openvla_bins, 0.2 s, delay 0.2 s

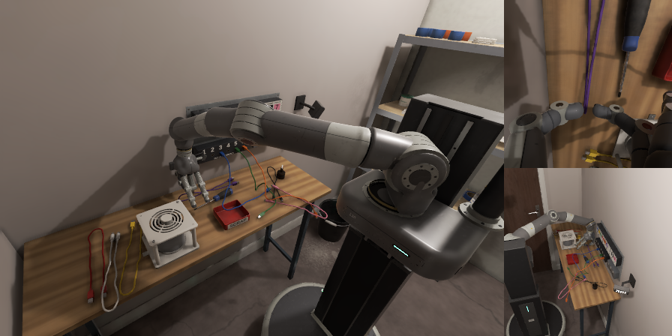R -287 96 1058, -9 87 49, 64 43 -64, 13, tips 0 -19 158, 30 124 157, 0 17 160, -30 125 157. Base. Camera 1562, 7 -83 -55

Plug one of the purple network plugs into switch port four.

127 134 131 128 128 128 23 128 128 128 128 128 128 128 128 128 128 128 128 128 128 128
